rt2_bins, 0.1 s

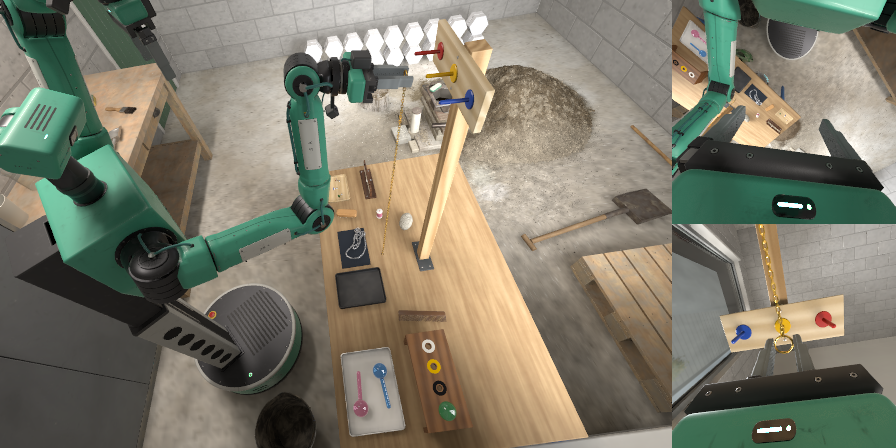R 703 -405 1569, 81 -56 -17, 56 83 -1, 27. L 347 -34 1631, 0 0 -100, 0 100 0, 110. Camera 234 -788 1939, 30 48 -83, 75 -66 -11

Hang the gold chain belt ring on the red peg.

0 134 137 128 128 128 128 254 128 128 128 128 128 128 0
